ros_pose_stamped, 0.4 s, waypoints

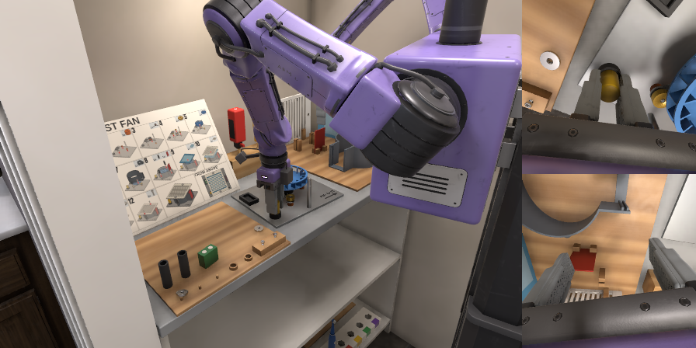R 432 -362 172, 0 0 -100, 0 100 0, 94. L 406 31 40, 1 0 -100, 5 -100 0, 23. Base. Camera -16 702 522, 51 -74 -44, -84 -55 -5
right_pose: {position: {x: 0.4320, y: -0.3619, z: 0.1718}, orientation: {x: 0.001, y: 1.000, z: 0.000, w: 0.002}}
right_gripper: {position: 0.0940}
left_pose: {position: {x: 0.4062, y: 0.0308, z: 0.0402}, orientation: {x: -1.000, y: -0.026, z: -0.003, w: 0.001}}
left_gripper: {position: 0.0227}
base: {forward: 0.0000, left: 0.0000, turn_left: 0.000}

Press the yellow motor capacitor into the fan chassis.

right_pose: {position: {x: 0.4321, y: -0.3620, z: 0.1717}, orientation: {x: 0.001, y: 1.000, z: 0.000, w: 0.002}}
left_pose: {position: {x: 0.4055, y: 0.0311, z: 0.0246}, orientation: {x: -1.000, y: -0.026, z: -0.001, w: 0.001}}
left_gripper: {position: 0.0000}
base: {forward: -0.0001, left: 0.0000, turn_left: 0.000}
